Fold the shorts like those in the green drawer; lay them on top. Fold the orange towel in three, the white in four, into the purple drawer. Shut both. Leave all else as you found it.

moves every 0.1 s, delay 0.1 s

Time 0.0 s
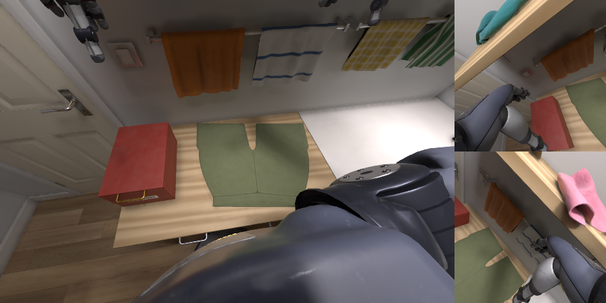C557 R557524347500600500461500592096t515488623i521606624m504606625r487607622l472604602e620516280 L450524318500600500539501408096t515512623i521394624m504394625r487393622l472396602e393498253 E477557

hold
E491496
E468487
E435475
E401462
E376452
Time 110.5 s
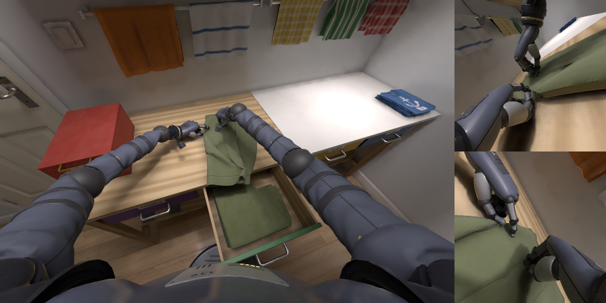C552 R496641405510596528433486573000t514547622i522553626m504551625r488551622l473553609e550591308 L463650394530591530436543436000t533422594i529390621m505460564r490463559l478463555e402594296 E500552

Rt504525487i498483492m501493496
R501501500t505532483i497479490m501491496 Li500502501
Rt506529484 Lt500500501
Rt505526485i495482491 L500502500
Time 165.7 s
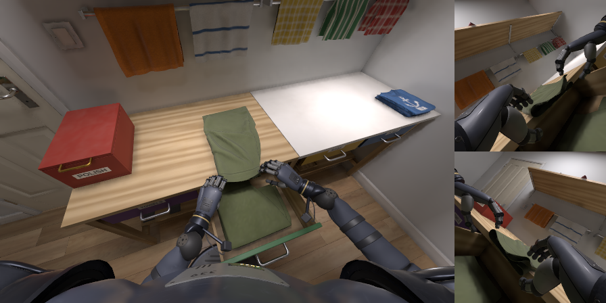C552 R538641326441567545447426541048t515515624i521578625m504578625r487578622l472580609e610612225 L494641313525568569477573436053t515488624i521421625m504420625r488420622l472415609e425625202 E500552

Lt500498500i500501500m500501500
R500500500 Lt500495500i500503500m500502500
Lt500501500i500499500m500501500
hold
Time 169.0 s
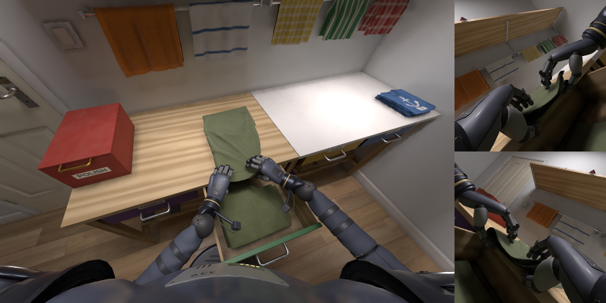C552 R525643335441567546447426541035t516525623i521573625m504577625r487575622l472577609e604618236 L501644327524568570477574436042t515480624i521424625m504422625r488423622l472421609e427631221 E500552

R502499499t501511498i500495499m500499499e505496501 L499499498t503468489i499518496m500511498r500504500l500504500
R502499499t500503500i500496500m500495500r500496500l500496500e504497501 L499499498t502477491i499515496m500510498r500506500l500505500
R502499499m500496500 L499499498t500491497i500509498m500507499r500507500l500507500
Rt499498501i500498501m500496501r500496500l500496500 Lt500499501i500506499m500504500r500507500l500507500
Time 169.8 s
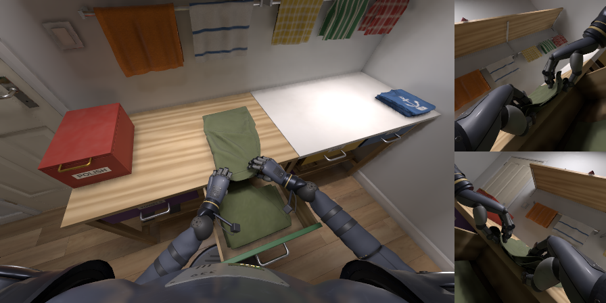C552 R527643334441567545447426541025t515527624i521566626m504568626r488566622l472568610e605617235 L500643326524568570477574436006t517457620i520437624m504435624r488436622l472434609e426631219 E500552

R501500499t500501500i500497500m500497500r500497500l500497500 L500499498t500492497i500508498m500504499r500503500
R501499499t500503500i500495500m500495500r500495500l500496500 L499499498t501489496i500510497m500504499
R502499499r500497500 L499500498t501484493i500513496m500505499l501501500
R502499499t500503500i500495500m500495500r500496500l501496500 L499500497t502483492i500514495m500506498r500502499l501502500
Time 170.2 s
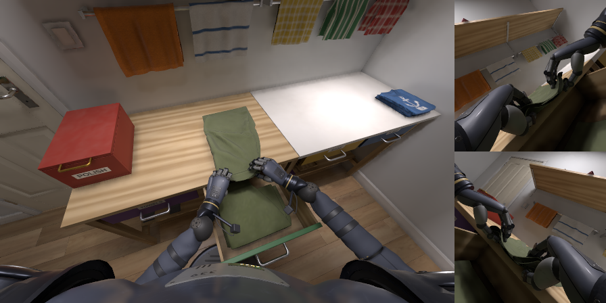C552 R527642333441567545447426541018t515530624i521562625m504564625r488562622l472564610e606616235 L500643325524568570477574436004t517457620i521439624m504437624r488439622l472437609e426630219 E500552

Rt500503500m500495500 Lt502482491i499515495m500507498
R501499499t500503500i500495500m500495500r500495500l500494500 L499499498t502481491i499516495r500503499l500502500
R502499499t499504500i500494500m500495500r500495500l500494500 L499499498t502480490i499517494m500507498
R502499499t499504500i500494500m500495500r500494500l500494500 L499499498t502479489i500518493m500508497r500503500l500501500
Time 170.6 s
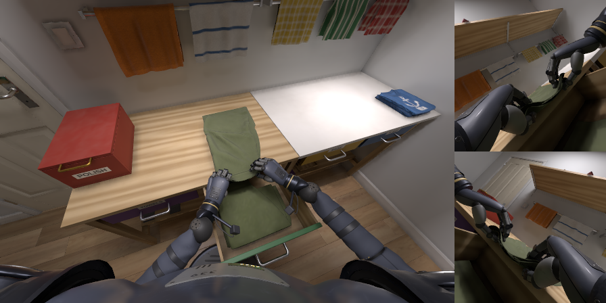C552 R528642333441567546447425541010t516533624i521558626m504558625r488558622l473560610e606616234 L500643324524568570477574436003t517456620i521438625m504438624r488440622l473439609e425630218 E500552

R501500499t499505500i500493499m500494500r500494500l500494500 Lt502477488i500520493m500509497r500503500l500502500
Rt500506500i500492498m500494500r500494500l500494500
Rt500507500i500492498m500493499r500495499 Lt502476488
Rt500509498i499493498m500496498 Lt502475487i497520492m501509496r500502500l500501500
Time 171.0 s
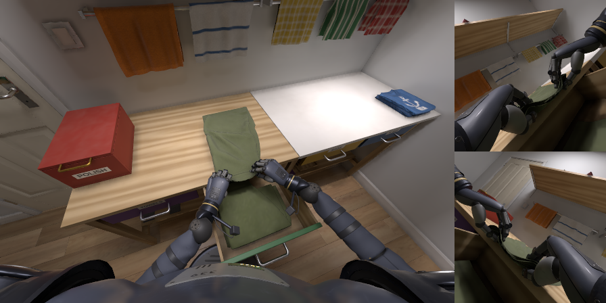C552 R528642333441567546447425541005t515534625i522554627m504553627r487551622l472551610e606616234 L500643324524568570477574436002t518456621i522439625m504439625r488442622l472441609e425630218 E500552

Rt502525491i498484494m500492496 Lr500503500l500502500
Rt504538482i497477490m501488493r500499500 Lt502475486i498521491m501510496
Rt504541479i496475488m501486493
hold
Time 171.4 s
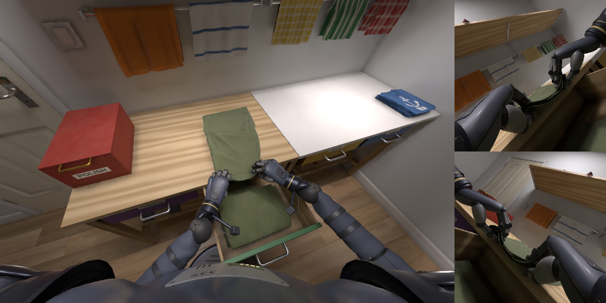C552 R528642333441567546447425541002t516536626i523552626m503552627r487548621l472549610e606616234 L500643324524567570477574437001t517455621i520438626m505440625r487444622l472443609e425630218 E500552

hold
Rt504540479 Li498522491
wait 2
R501500499 L501500499 B500500503
R503500499 L502500500t502474486 B500500506
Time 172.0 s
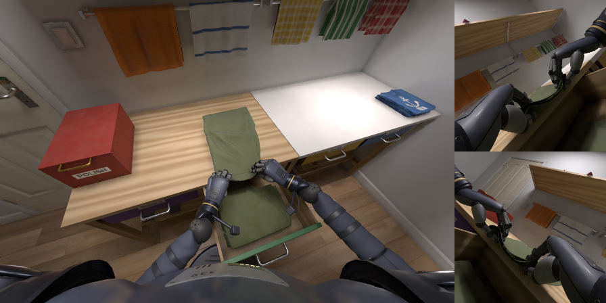C552 R528642333441567546447425541001t516536625i522553626m508552627r487547622l472549610e606616234 L499643324524567570477574436001t518455621i521438626m505440625r487444622l472443609e425630218 E500552

R503500499 L502500500500501500500 B500500509
R504501499500501500500 L503500500 B500500511
R506500499500502500500 L504500500500501500500r500502499 B500500514
R507500499500502500500 L506500500500502500500 B500500517
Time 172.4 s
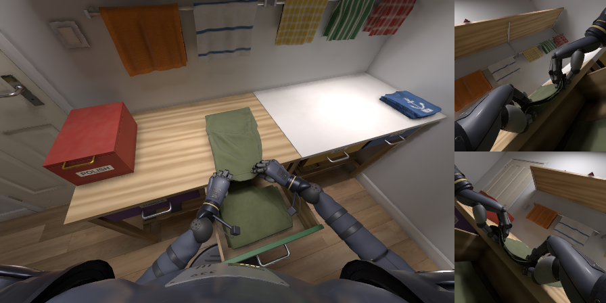C552 R529642332441567546448425541001t516536625i522553626m508552627r487547622l472549610e606616233 L501642324525567570477574437001t518455621i521438626m505440625r487444622l472443609e425630218 E500552

R509501498500503499500 L508501499499503500500 B500500519
R511501497500503499500 L510501499499503500500 B500500520
R513500496500503500500 L512500499500503500500 B500500521
R515501495500504500500 L513500499500504500500 B500500522
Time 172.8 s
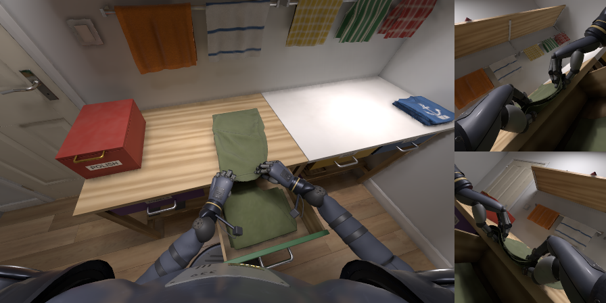C552 R533642331443567548449426543001t516536625i522553626m508552627r487547622l472549610e607615229 L504643323527568568474574437001t518455621i521438626m505440625r487445622l472443609e426631220 E500552

R515501495500504500500 L514500499500504500500 B500500523
R515501495500504500500 L514500499500504500500e501502510 B500500524
R516501494500504500500 L514500499500504499500e500502510 B500500524
R516501494500505500500 L515501498499504499500e501501509 B500500523
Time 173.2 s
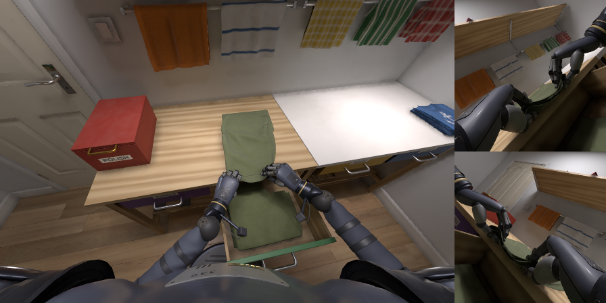C552 R540642329446567551452425546001t516536625i522553626m508552627r487547622l472549610e607614223 L510642323531567567471574439001t518455621i521438626m505440625r487445622l472443609e427632223 E500552

R517501493500505500500 L515501498499504500500 B500500521
R517501493500505499500 L515500497500505500500 B500500520
R516501493500504499500e502494487 L515500497500505500500 B500500519
R515500494499504500500 L514500498500504500500 B500500517
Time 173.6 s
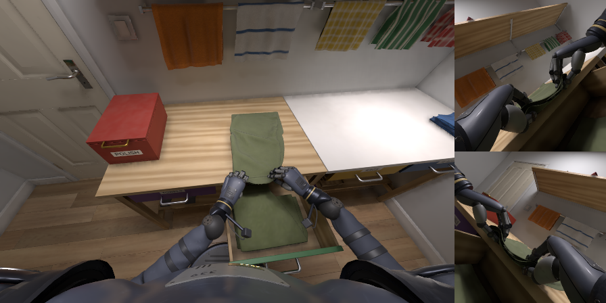C552 R547642326449567555455425549001t517536625i522553627m508552627r487547622l472549610e606613216 L517643322536567565467574441001t518455621i521438626m505440625r487445622l472443609e428632227 E500552

R514501494499504500500 L513501498500503500500 B500500514
R513501494500504500500 L511500497500503500500 B500500512
R511501495500503500500 L510500497500503500500 B500500509
R509501496500502500500 L508500498500503500500 B500500506
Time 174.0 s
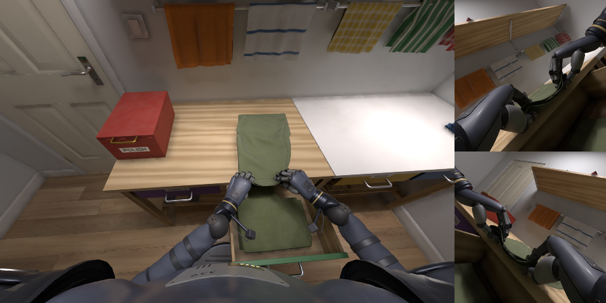C552 R553642323452567557457426551001t516536625i522553627m508552627r487547622l472549610e606611211 L523643321539567563464574443001t518455621i521438626m505440625r487445622l472443609e430633230 E500552

R507500497500502500500 L507500499 B500500503
R506501497500502500500 L505500499499501500500
R505501497 L504500499499501500500
R503500498500501499500 L503500499500501500500
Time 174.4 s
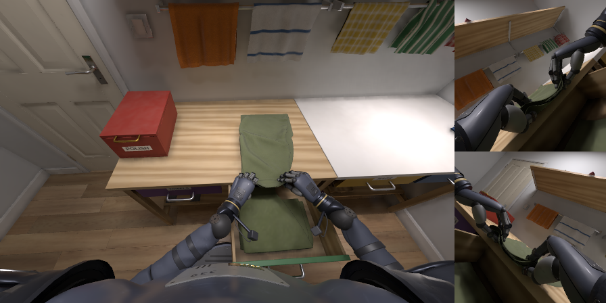C552 R556642321454567559459425552001t516536625i522553627m508552627r487547622l472549610e605611207 L526643320541568561462574444001t518455621i521438626m505440625r487445622l472443609e430633231 E500552

R502500499
hold
R501501500
hold
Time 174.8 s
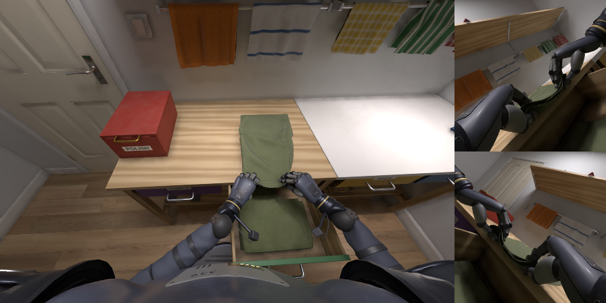C552 R557642321455567559459426553001t516536625i522553627m508552627r487547622l472549610e605610206 L527643320541568561462574444001t518455621i521438626m505440625r487445622l472443609e431633232 E500552

hold
R500500500
Re491506497
Re481512495
Re475516494
Re473516495
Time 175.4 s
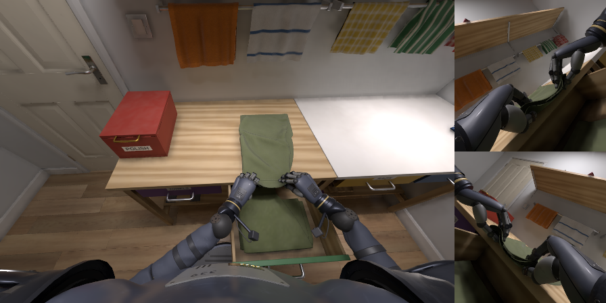C552 R556642321455567559459426553001t516536625i522553626m508552627r487547622l472549610e601613205 L526643320541568561462574444001t518455621i521438626m505440625r487446622l472443609e430633232 E500552

Re470517496
Re468517498
R501498499499500500500e471514499 L500497499499500500500
R502491496496500500500e488504497 L500490497497500500500
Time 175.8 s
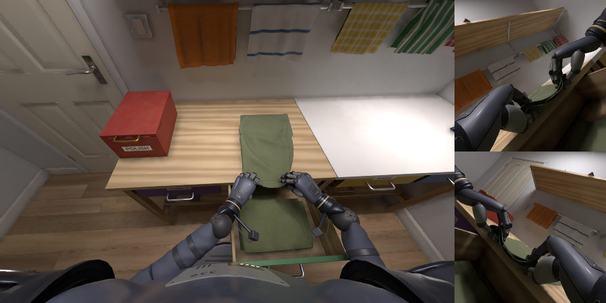C552 R556642321455567559459425553001t516536625i522553627m508552627r487547622l472549610e588620204 L526643320541568561462574444001t518455621i521438626m505440625r487446622l472443609e431633232 E500552

R503485494494500500500 L500484495495500499500
R504482493494501499500 L500481493494501499500
R504481494494501499500 L500481493494501500500
R504480494494501500500 L499480494494500500500
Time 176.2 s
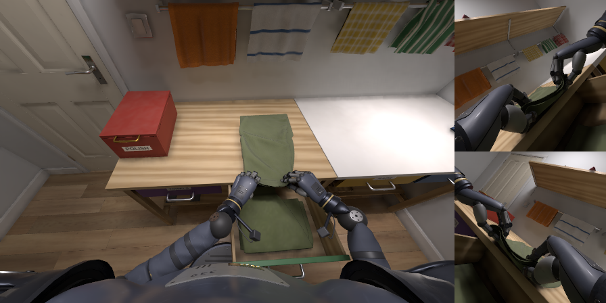C552 R557637318455571555459429558001t516537625i522553627m508552627r487547622l472549610e588619201 L527637317542571557462571440001t518455621i521438626m505440625r487446622l472443609e427633236 E500552

R503481495494500500500 L498480495494500500500
R502481495494500499500 L498480496494500500500
R502481496494500499500 L497481496494500500500l500501500
R502480497494501499500 L497480497494500500500m500510496
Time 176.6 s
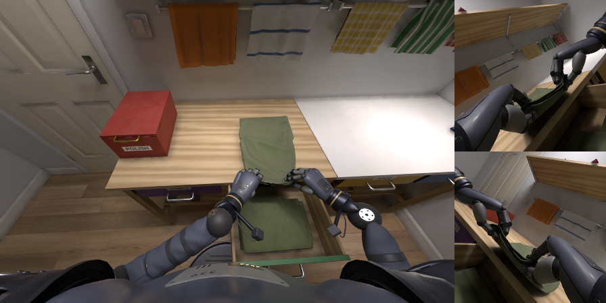C552 R558629316455576548459435564001t517537625i522553627m508552627r487547622l472549610e597613200 L527629315543575550462565434001t518455621i521438626m505440625r487446622l472443609e427633242 E500552

R501480497495501499500 L497480497495500500500e501498515
R501480497495500500500 L496480497495500500500
R501480498494500500500 L496480497494500500500
R501480498494500499500 L496480498494499500500i499523491
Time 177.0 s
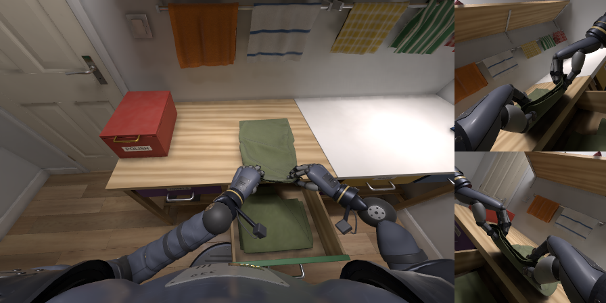C552 R557621314456579542460441570001t517537625i522554627m508552627r487547622l472549610e605608202 L527621313543579543462559429001t518455621i521438626m505440625r487446622l472444609e428632248 E500552

R501480498495500499500 L497480499495499500500
R500480499495500499500 L496480500495500500500
R500480501495500500500 L496479501494500499500t500474485m500510496r500501500
R499481502494500500500 L496480503494499499500
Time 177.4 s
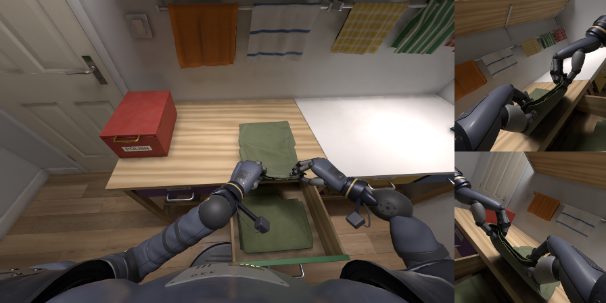C552 R557613313456583535459447575001t517537625i522553627m508552627r487547622l472549610e611604205 L526614312543582536462553425000t520455622i525439626m505441625r487446621l472444609e432632253 E500552

R500481503494500499500 L497480504494499500500
R500481505495499499500 L497480505495500500500i494523491l500501500e512495523
R499481506495499500500 L497480506495500500500t500473485e506491531
R499481506494500499500 L496481507494500500500t500473485e502488535
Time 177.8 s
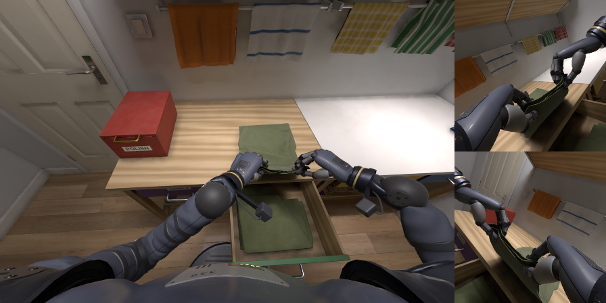C552 R557606314456585528459453579001t517537625i522553627m508552627r487547622l472549610e617600213 L525606313544585529462547420000t520455622i525438626m504443625r487447621l472445609e438631260 E500552

R499481506494500499500 L495481508494499499500i499524490r500501500e501485536
R499482506494500500500 L496480507494499499500e500484535
R499482506494500500500 L496480507494499500500m500509496e500482535
R499481506494499499500 L497480507494500500500e499480533
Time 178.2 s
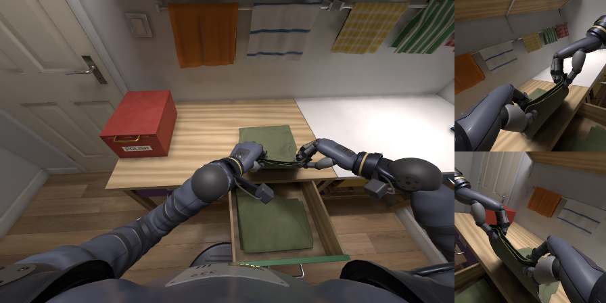C552 R556598316457588521459460582001t516537625i522553627m508552627r487547622l472549610e624595222 L524598315544587522462540416000t522454622i524439626m504443624r487447621l472445609e439625274 E500552

R499484506495499499500 L497483506495500499500t498473485l500501500e499483527
R500491503 L498490504e499490515
R500497500
Lr500501500
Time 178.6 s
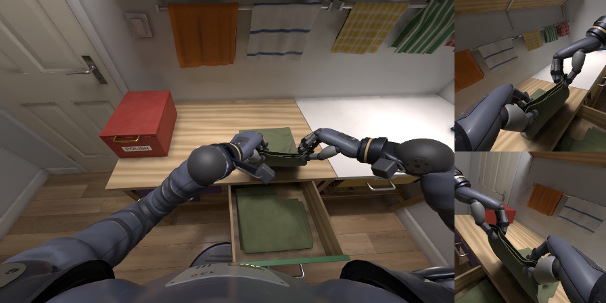C552 R556592318457589515459466585001t516537625i522553627m508552627r487547622l472549610e629587230 L524592317544588516462535414000t523454622i525439626m504445624r487448621l472446609e439618285 E500552

hold
hold
hold
B505500500
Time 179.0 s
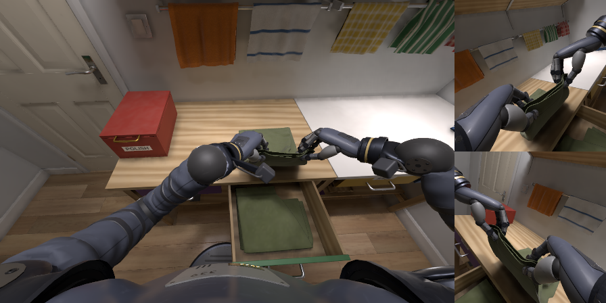C552 R556592318457589515459466585001t516537625i522553627m508552627r487547622l472549610e629587230 L524592317544588516462535414000t523454622i525439626m504445624r487449621l472446609e439618285 E500552

B518500500
B534500500
B546500500
B550500500
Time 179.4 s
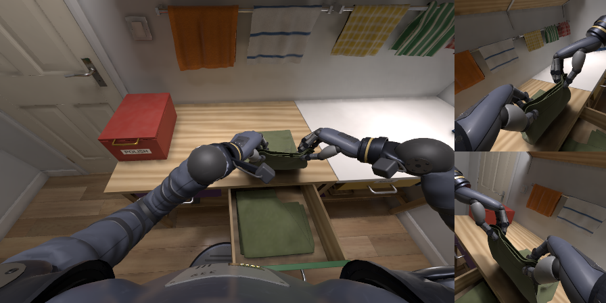C552 R556592319457589515459466585001t516537625i522553627m508552627r487547622l472549610e629588232 L524592317544588517462535414000t523454622i525439626m504445624r487449621l472446609e439619287 E500552

Li494524490 B545500500
B532500500
Li497525490 B515500500
hold
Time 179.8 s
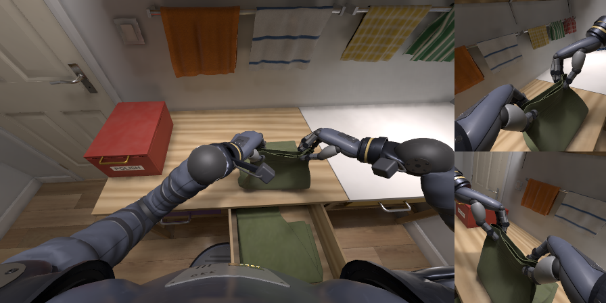C552 R555592318457589514459467585001t516537625i522553627m508552627r487547622l472549610e629587228 L524593316544588516462534414000t521453621i515438626m504446623r487449621l472446609e439618283 E500552

hold
hold
L499500503500499500500
hold
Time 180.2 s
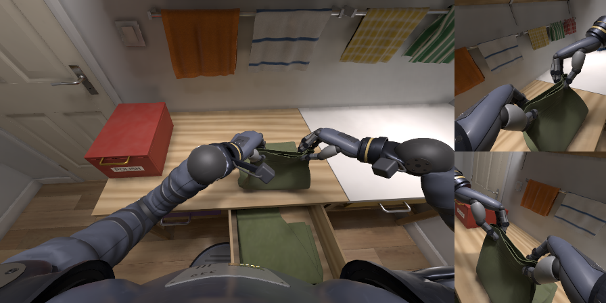C552 R556592318457589515459466585001t516537625i522553627m508552627r487547622l472549610e629588231 L524592317544588516462535414000t522453621i517438626m504446623r487449621l472446609e439618286 E500552

hold
hold
hold
hold
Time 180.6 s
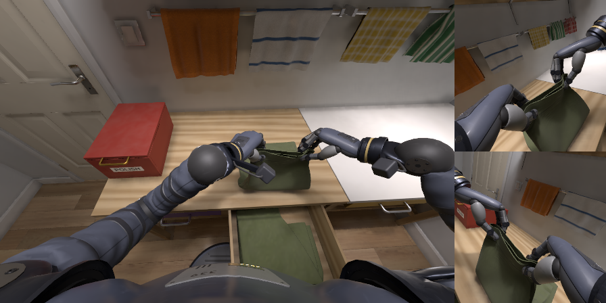C552 R556592318457589515459466585001t516537625i522553627m508552627r487547622l472549610e629588230 L524592317544588516462535414000t522453621i517438626m504446623r487449621l472446609e439618285 E500552

R498498509496500500500 L498498509496500500500e495492510
R496496517492499500500 L496496517492500499500e490484519
R496496521491499500500 L495496522490499499500e488481522
R497497522491500500500 L495497523491499499500e487480521
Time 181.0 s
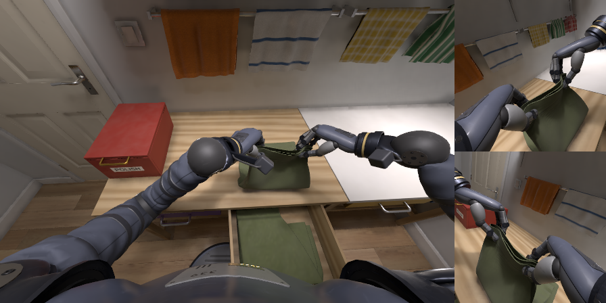C552 R555591322457590510459471586001t516537625i522553627m508552627r487547622l472549610e631581236 L523592320544589511462530413000t522453621i517439626m504446623r487449621l472446609e437615290 E500552

R498498520491500500500 L496497522492499499500e486480518
R499500519492500500500 L496499521492500499500e485481516
R498503519493499500500 L496503521493499499500e484482513
R498506519494499499500 L496506521494499499500e484485510
